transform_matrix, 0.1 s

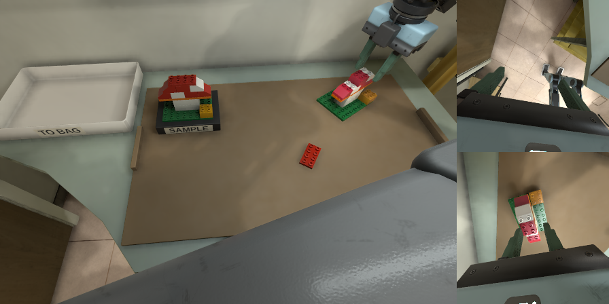R 491 -491 121, 1 0 -100, -98 -21 -1, 42. L 333 374 136, 0 0 -100, 0 -100 0, 110. Base. Head -20 58. Camera 194 -23 453, 50 -18 -85, -34 -94 0
right matrix: 0.208 -0.978 0.013 0.491 -0.978 -0.207 0.004 -0.491 -0.001 -0.014 -1.000 0.121; gripper: 0.042
left matrix: 1.000 0.001 -0.003 0.333 0.001 -1.000 -0.001 0.374 -0.003 0.001 -1.000 0.136; gripper: 0.110
base: 0.000 0.000 0.000
head: -0.349 1.013

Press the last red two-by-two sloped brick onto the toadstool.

right matrix: 0.121 -0.993 0.014 0.449 -0.993 -0.121 0.003 -0.501 -0.001 -0.014 -1.000 0.135; gripper: 0.050
left matrix: 1.000 0.001 -0.003 0.332 0.001 -1.000 0.000 0.374 -0.003 0.000 -1.000 0.137
